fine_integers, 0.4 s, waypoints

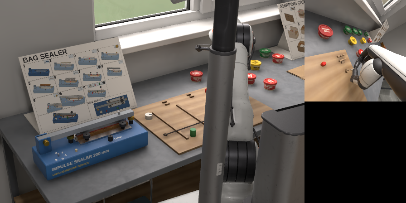R 689 -450 62, -17 -14 -98, 64 -77 0, 0, tips 25 55 154, 26 78 156, 9 64 89, -14 60 80, -31 59 72. Base. Camera -729 631 887, 80 -39 -47, -43 -90 1
68950,-44993,6170,28707,10376,-3183,0,2464,5466,15351,2632,7761,15579,924,6390,8899,-1408,5964,7993,-3119,5941,7239,0,0,0

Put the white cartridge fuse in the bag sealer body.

67523,-40684,7202,28887,10170,-3099,0,2513,5817,15149,2701,7373,15385,925,6413,8872,-1508,6164,7892,-3073,5947,7221,10,6,1
